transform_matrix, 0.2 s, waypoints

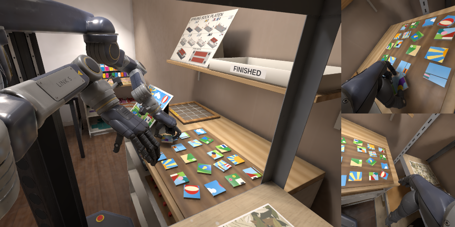R 343 -81 174, 0 0 -100, 100 0 0, 96, tips 15 -12 123, 21 106 124, 4 106 125, -13 107 122, -28 104 102. L 344 229 36, 0 0 -100, -99 -16 0, 28, tips 16 -18 107, 16 -77 108, 6 -44 66, -9 -41 58, -21 -40 53. Base. Camera 535 -444 458, -23 89 -39, 97 26 1
right matrix: 0.000 1.000 -0.002 0.343 1.000 0.000 0.000 -0.081 0.000 -0.002 -1.000 0.174; gripper: 0.096; thumb: 0.015 -0.012 0.123; index: 0.021 0.106 0.124; middle: 0.004 0.106 0.125; ring: -0.013 0.107 0.122; little: -0.028 0.104 0.102
left matrix: 0.160 -0.987 -0.004 0.344 -0.987 -0.160 -0.002 0.229 0.001 0.004 -1.000 0.036; gripper: 0.028; thumb: 0.016 -0.018 0.107; index: 0.016 -0.077 0.108; middle: 0.006 -0.044 0.066; ring: -0.009 -0.041 0.058; little: -0.021 -0.040 0.053
base: 0.000 0.000 0.000

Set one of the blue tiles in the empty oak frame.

right matrix: 0.000 1.000 -0.002 0.343 1.000 0.000 0.001 -0.080 0.001 -0.002 -1.000 0.174
left matrix: 0.246 -0.969 -0.005 0.394 -0.969 -0.246 -0.003 0.250 0.002 0.005 -1.000 0.042; gripper: 0.013; thumb: 0.017 -0.022 0.106; index: 0.017 -0.072 0.106; middle: 0.006 -0.045 0.064; ring: -0.010 -0.042 0.057
